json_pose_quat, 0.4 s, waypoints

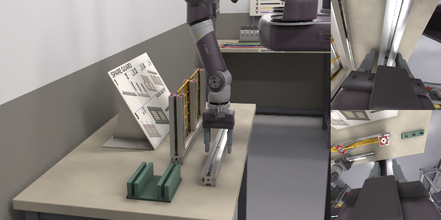R 335 -195 348, 0 0 -100, -1 -100 0, 36. L 265 134 28, 0 0 -100, -100 1 0, 60. Base. Camera 99 1432 537, 24 -93 -28, -97 -24 -3
{"right": {"position": [0.335, -0.195, 0.348], "rotation": [0.001, 1.000, -0.004, 0.001], "gripper": 0.036}, "left": {"position": [0.265, 0.134, 0.028], "rotation": [0.001, -0.705, 0.709, 0.001], "gripper": 0.060}, "base": [0.000, 0.000, 0.000]}

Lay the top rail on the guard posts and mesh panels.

{"right": {"position": [0.334, -0.195, 0.348]}, "left": {"position": [0.264, 0.134, 0.028], "rotation": [0.002, -0.705, 0.709, 0.000], "gripper": 0.020}}
